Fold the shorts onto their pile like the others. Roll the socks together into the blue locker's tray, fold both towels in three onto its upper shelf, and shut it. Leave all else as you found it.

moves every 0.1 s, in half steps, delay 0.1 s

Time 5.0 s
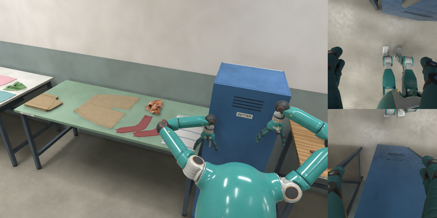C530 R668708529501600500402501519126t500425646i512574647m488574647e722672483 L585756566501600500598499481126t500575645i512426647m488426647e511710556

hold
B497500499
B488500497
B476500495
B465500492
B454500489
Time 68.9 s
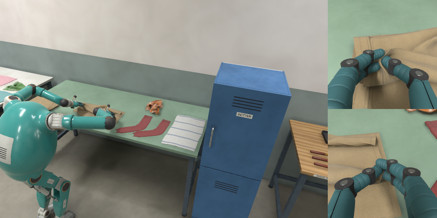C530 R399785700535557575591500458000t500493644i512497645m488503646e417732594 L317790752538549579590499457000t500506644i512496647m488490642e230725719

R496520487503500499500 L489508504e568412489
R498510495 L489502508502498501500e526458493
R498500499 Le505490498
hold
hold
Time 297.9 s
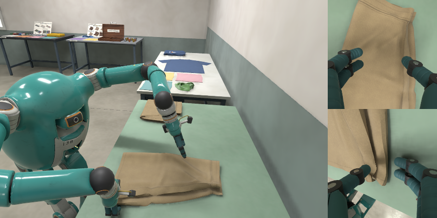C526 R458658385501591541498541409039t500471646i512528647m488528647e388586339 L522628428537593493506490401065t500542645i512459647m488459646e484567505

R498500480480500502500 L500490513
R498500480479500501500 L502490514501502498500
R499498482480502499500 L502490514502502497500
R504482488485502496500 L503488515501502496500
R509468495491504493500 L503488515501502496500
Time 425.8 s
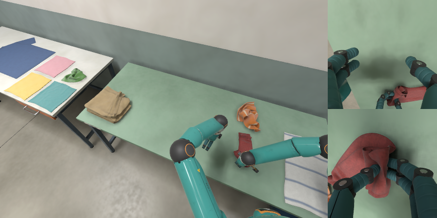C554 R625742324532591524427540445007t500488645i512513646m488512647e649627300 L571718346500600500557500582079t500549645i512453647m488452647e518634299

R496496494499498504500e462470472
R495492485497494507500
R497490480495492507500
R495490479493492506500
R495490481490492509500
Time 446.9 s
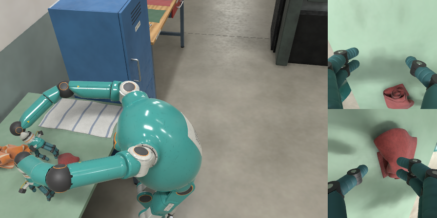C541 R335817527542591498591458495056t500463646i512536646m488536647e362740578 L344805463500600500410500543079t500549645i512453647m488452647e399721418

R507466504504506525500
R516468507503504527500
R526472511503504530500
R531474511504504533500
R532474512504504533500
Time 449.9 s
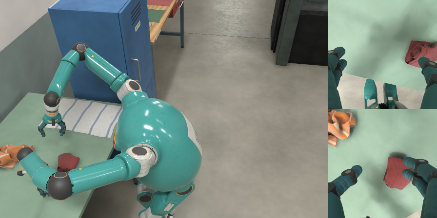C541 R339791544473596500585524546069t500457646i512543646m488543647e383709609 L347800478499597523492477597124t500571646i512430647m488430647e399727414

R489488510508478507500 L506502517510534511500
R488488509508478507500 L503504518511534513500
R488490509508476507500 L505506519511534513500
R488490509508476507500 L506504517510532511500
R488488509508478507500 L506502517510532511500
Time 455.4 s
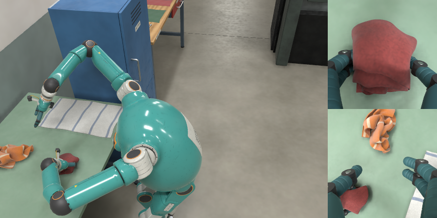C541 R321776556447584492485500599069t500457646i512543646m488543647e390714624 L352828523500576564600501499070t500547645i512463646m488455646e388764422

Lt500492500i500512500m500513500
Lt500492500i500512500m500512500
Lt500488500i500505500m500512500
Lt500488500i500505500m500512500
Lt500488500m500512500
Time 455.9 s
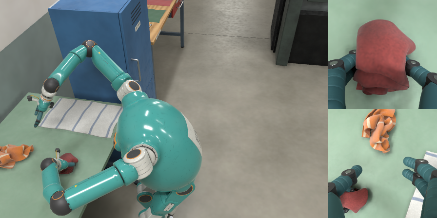C541 R321776556447584492485500599069t500457646i512543646m488543647e390714624 L352828523500576564600501499041t500531646i512477647m488469646e388764422

Lt500489500m500512500
Lt500489497i500510497m500508498
Lt500478492i500520494m500517495
Lt500471487i500527490m500524492
Lt500477489i500521492
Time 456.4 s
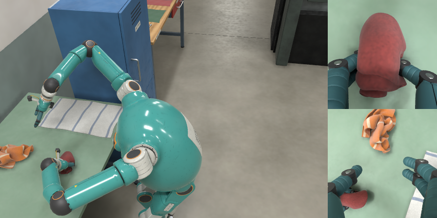C541 R321776556447584492485500599069t500457646i512543646m488543647e390714624 L352828523500577564600501499013t500515642i512487645m488483644e388764422

Lt500484493i500517494m500513496
Lt500490497i500513497m500507499
Lt500495499i500509498m500503500
Lt500497500i500507499m500501501
Lt500498500i500506499m500500501
Lt500498500i500505499m500499501
Lt500499500i500504499m500498501
hold
Lt500499500i500503499m500497501
Lt500499500
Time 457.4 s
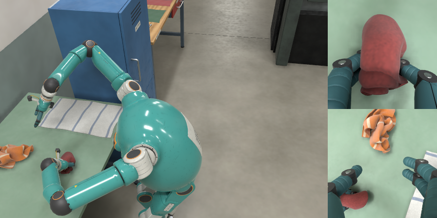C541 R321776555447584492485500599069t500457646i512543646m488543647e390714624 L353828523500577564600500499019t500521646i512487648m488483645e388764422

hold
Lt500499500i500502500
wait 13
L500490500
L500478500
L499470502m500499501
L499468502
L500468500
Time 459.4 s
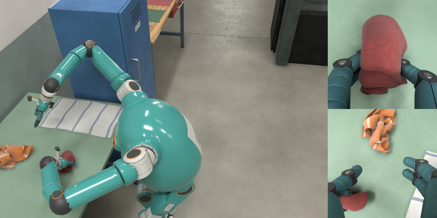C541 R321776556447584492485500599069t500457646i512543646m488543647e390714624 L353823523501577564600500499021t500521646i512487648m488479647e389761421

L498466499
L498460492500494500500
L497452486500488500500
L497446482500484500500e514454480
L497446482500484500500e514454480
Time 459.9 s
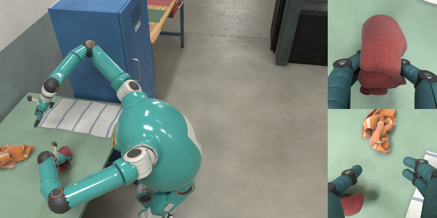C541 R321776556447584491485500599069t500457646i512543646m488543647e390714624 L352811520496577564600500507021t500521646i512487648m488479647e391753418

L497446482500484500500e515454483
L499456483501486498500
L496466491500492500500
hold
L500500500500500500500
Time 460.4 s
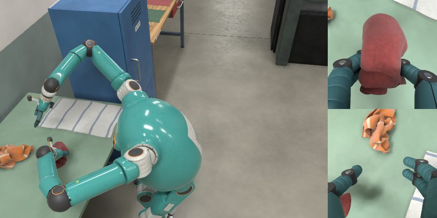C541 R321776555447584491485500599069t500457646i512543646m488543647e390713624 L351801517490577563599500516021t500521646i512487648m488479647e393745414

L500500500
hold
hold
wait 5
L499494474500486500500
L498488448500470500500
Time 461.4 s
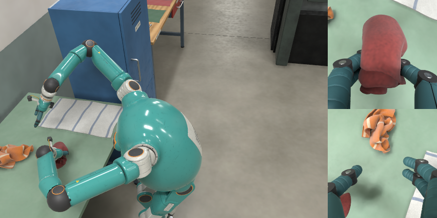C541 R321776556447584491485500599069t500457646i512543646m488543647e390713624 L351801515487577563598500520021t500521646i512487648m488479647e395744413

L500486437500464500500
L501488440500466500500
L498486441500466500500
L497486438500466500500
L499486439500466500500e543476467
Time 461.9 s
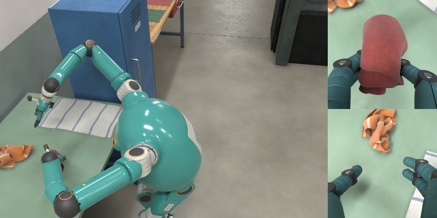C541 R321776556447584491485500599069t500457646i512543646m488543647e390713624 L350797498467576556586500551021t500521646i512487648m488479647e407738401

L499486439498466499500e541474473
L498488441498466499500
L496486440500466500500m500501500
L497488438500466500500
L499486439500464500500
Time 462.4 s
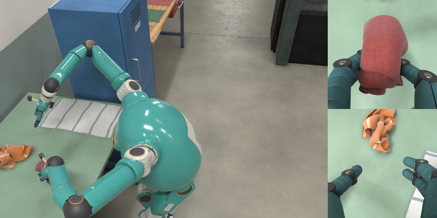C541 R321776556447584491485500599069t500457646i512543646m488543647e390714624 L349793481452577542566500575020t500521646i512487648m488480647e418734394

L498486441498464499500
L498486441497466501500
L498488441499466502500
L498488441500466500500
L496486440500466500500
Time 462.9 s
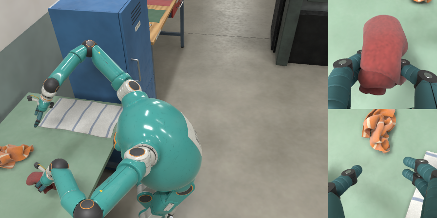C541 R321776556447584491485500599069t500457646i512543646m488543647e390714624 L349790464440577524538500593020t500521646i512487648m488480647e427733389

L497486442500466500500
L498488441500466500500e521492496
L496486440498466499500e519490495
L496486440498466499500e516492496
L496486440500466500500
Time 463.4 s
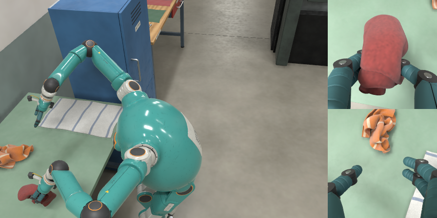C541 R321776556447584491485500599069t500457646i512543646m488543647e391713624 L348786445436577502503500600020t500521646i512487648m488480647e433731387

L496488440500464500500
L498488445500466500500
L497492466499480502500
L500496488
hold
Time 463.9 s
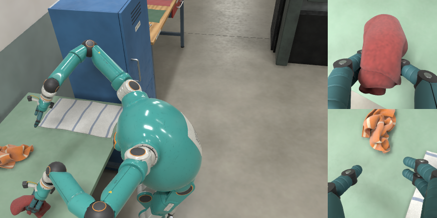C541 R321776556447584492485500599069t500457646i512543646m488543647e390713624 L347784435436576490485500599020t500521646i512487648m488480647e436731387

L499500502498500499500
hold
hold
hold
hold
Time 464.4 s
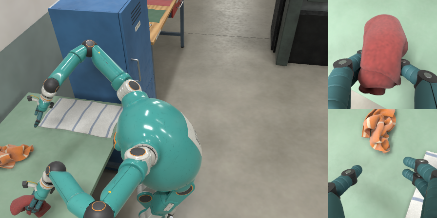C541 R321776555447584492485500599069t500457646i512543646m488543647e390713624 L347784435437577490485501599020t500521646i512487648m488480647e435731387

hold
hold
B498500499
B492500497
B483500495
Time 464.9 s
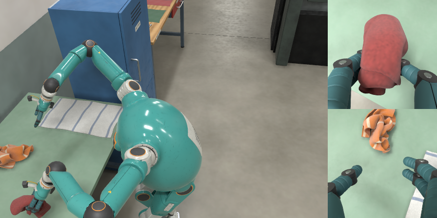C541 R323777557447584492485500599069t500457646i512543646m488543647e392713624 L348784436437577490485501599020t500521646i512487648m488480647e436731387

B474499492
B466498489
B459498487
B453499485
B447499483
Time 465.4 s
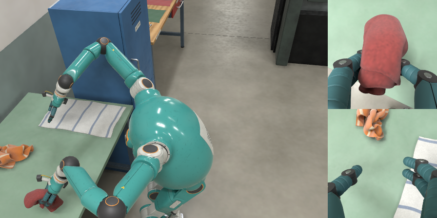C541 R346777567446584494490500599069t500457646i512543646m488543647e416713631 L365784446436577493490501599020t500521646i512487648m488480647e449731392

L504498498502500501500 B441498481
L504498500 B438498480
B435498479
B432498478
B431498478
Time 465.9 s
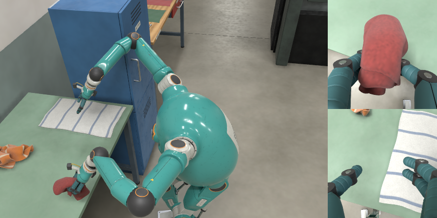C541 R381776581446584498497500600069t500457646i512543646m488543647e459713640 L392784459436577498497500600020t500521646i512487648m488480647e474731400

B430498477
B431498477
B433498478
B435498480
B439498481
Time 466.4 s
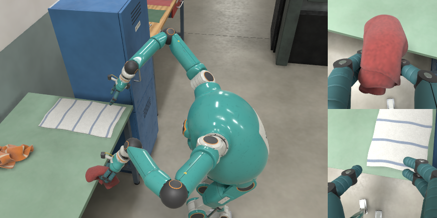C541 R424776595446584503505500600069t500457646i512543646m488543647e506713647 L424784472436576504505500600020t500521646i512487648m488480647e501731406

B444498482
B449499483
B455499485
B462499488
B470498490
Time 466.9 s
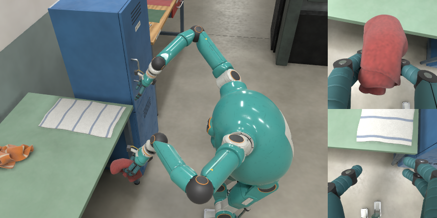C541 R457776602446584506512500599069t500457646i512543646m488543647e539713649 L450783479436576508512500599020t500521646i512487648m488480647e520731408

R497502501500500500500 B478499493
B486499495
B493500498
B498498499
B499496500
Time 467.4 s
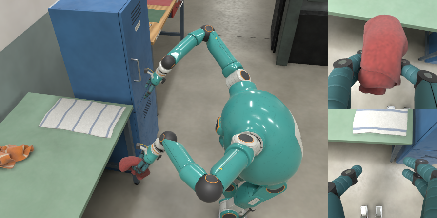C541 R463776604446584507513500599069t500457646i512543646m488543647e549713650 L454784481436576509513500599020t500521646i512487648m488480647e525731409

B497492499
R501500503 B495488498
B493484497
B491481497
B490479496
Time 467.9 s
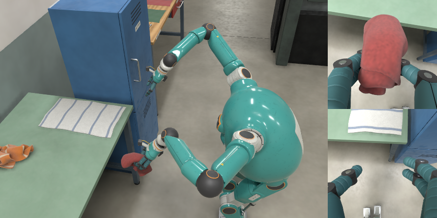C541 R467776611446584507514500599069t500457646i512543646m488543647e553713657 L457784489436577509514500599020t500521646i512487648m488480647e528731417

B490476496
B489473495
B487471495
B486469494
B486466494
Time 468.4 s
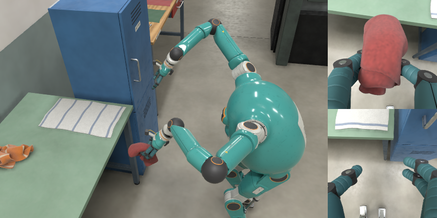C541 R477776628446584508516500599069t500457646i512543646m488543647e564713671 L465784505436576510516500599020t500521646i512487648m488480647e534731432

B485464494
B484463494
B484463494
B484462493
B484462493
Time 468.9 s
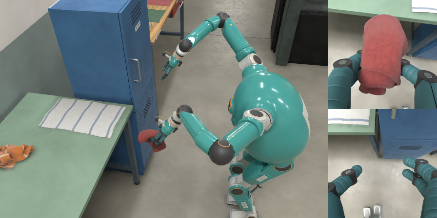C541 R491776649447584510518500598069t500457646i512543646m488543647e579713691 L476784527437576512518500598020t500521646i512487648m488480647e543731452

B484462493
B484462493
B484462494
B484463494
B484465494
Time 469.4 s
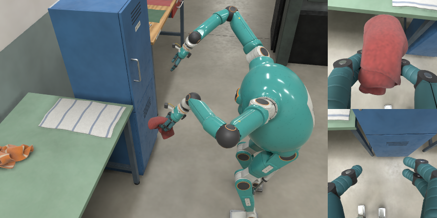C541 R507776674447584511521500598069t500457646i512543646m488543647e594713711 L489784552437576513521500598020t500521646i512487648m488480647e553731473

B485466494
B486468494
B488470495
B489472495
B489475496
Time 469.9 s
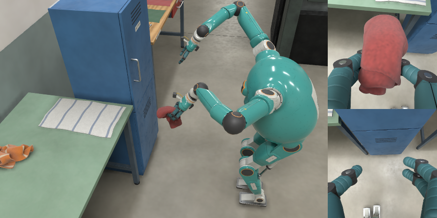C541 R519776691447584512523500597069t500457646i512543646m488543647e608714727 L498784570437576515523500597020t500521646i512487648m488480647e561731490

B490478496
B492481497
B493484497
B495488498
B496491498
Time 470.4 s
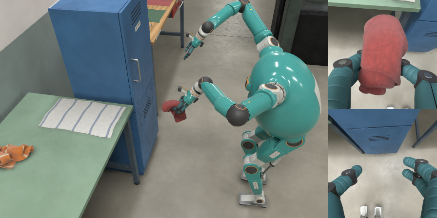C541 R526776700447584512524500597069t500457646i512543646m488543647e616714736 L504784579437576515524500597020t500521646i512487648m488480647e566731499

B498494499
hold
hold
hold
hold
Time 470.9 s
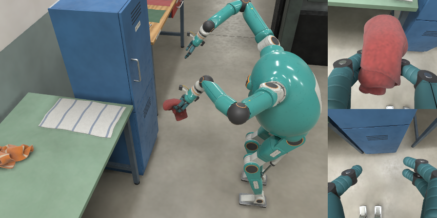C541 R526776701447584513524500597069t500457646i512543646m488543647e617714737 L504784580437577515524500597020t500521646i512487648m488480647e567731501

hold
hold
hold
hold
hold
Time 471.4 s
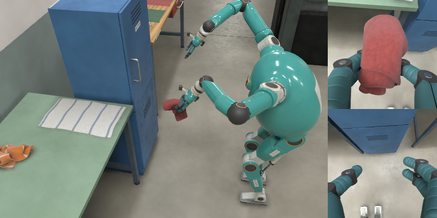C541 R526776701447584513524500597069t500457646i512543646m488543647e617713737 L504784580437576515524500597020t500521646i512487648m488480647e567731501

hold
hold
R501502498498500499500
R503506495497502498500
R502510492493502496500
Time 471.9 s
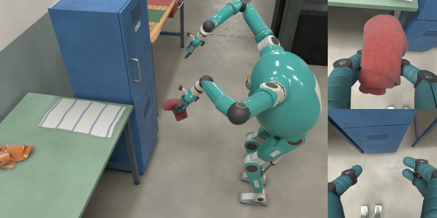C541 R527777701448585512524501597069t500457646i512543646m488543647e617714737 L504784580437576515524500597020t500521646i512487648m488480647e567731501

R505512487491502492500
R507516484487504490500
R508518479485506491500
R509522477481506489500
R512522472479506485500
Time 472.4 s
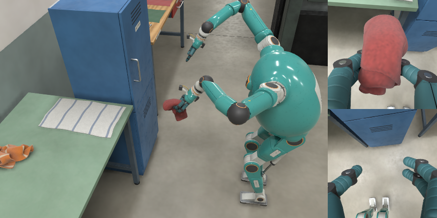C541 R529782695457590501530513595069t500457646i512543646m488543647e615715737 L504784580437576515524500597020t500521646i512487648m488480647e567731501

R513524466475508483500
R514524462474508482500
R516524458472510481500
R516522454468512479500
R516518449465512477500
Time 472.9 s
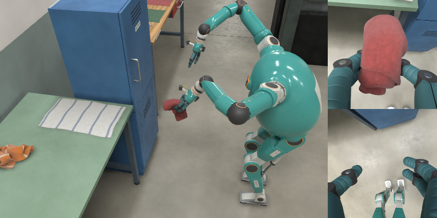C541 R534789683474594480543530585069t500457646i512543646m488543647e610718736 L504784580437576515524500597020t500521646i512487648m488480647e567731501

R517514445463512476500
R516512442461514475500
R513506438458516473500
R510498436456518469500
R508492435454520468500
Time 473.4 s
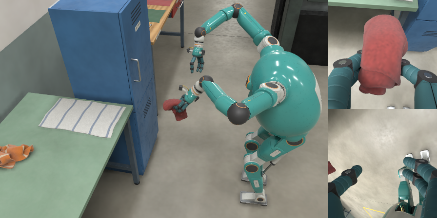C541 R538790665493585448565544562069t500456646i512543646m488543647e605724736 L504784580437576515524500597020t500521646i512487648m488480647e567731501

R503484437453520470500
R497476438449522468500
R490468443447524464500
R484462449445524463500
R475458455445524463500e483542501
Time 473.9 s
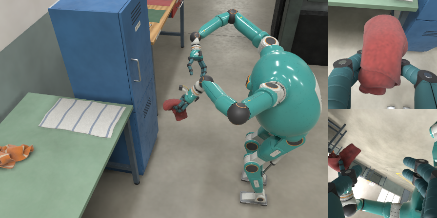C541 R537782650500557418587540528069t500456646i512543646m488543647e600735737 L504784580437576515524500597020t500521646i512487648m488480647e567731501

R468454464444526462500e484542500
R459450475443528459500e487546502
R454444487443526459500e488542500
R455452494442524456500e488548500
R457446498440520455500e489544498
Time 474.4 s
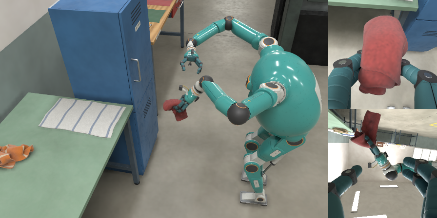C541 R525766643489505401599502489069t500456646i512543646m488543647e596746736 L504784580437576515524500597020t500521646i512487648m488480647e567731501

R462446501440516455500e490538497
R471448501442510454500e490530494
R476450502443504455500e490528494
R475450506442502456500e490528494
R471456513442500456500e491528492
